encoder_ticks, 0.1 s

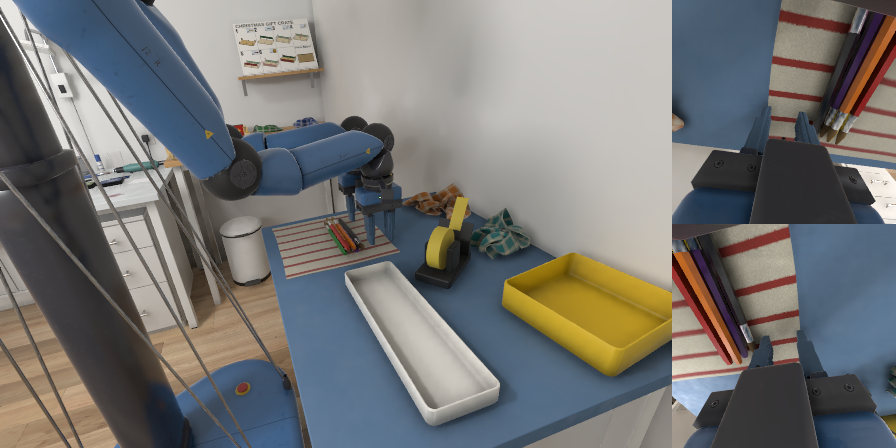R joints -25 21 72 0 -93 -67, 516 -9 22, 0 0 -100, 100 4 0, 36. L joints -11 13 83 0 -96 -77, 512 134 21, -1 0 -100, -100 -4 0, 36. Torso joints 710. Base. Camera 275 -688 397, 18 89 -42, 97 -24 -10
1760,2285,2865,2049,992,1288,36,1926,2200,2987,2047,954,1171,36,710,0,0,2048

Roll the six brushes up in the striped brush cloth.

1760,2285,2850,2049,1008,1289,36,1927,2200,2975,2048,969,1170,36,710,0,0,2048
